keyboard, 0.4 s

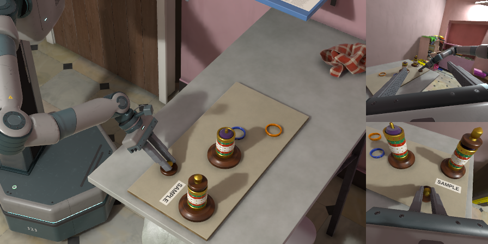R -27 1467 1232, 62 74 -25, -38 0 -93, 22. L -34 1191 1769, -5 7 -100, -95 -32 2, 128. Camera 1510, 1 72 69, 100 -1 0

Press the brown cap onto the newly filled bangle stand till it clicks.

R> d28 r57 w9 q1 x10
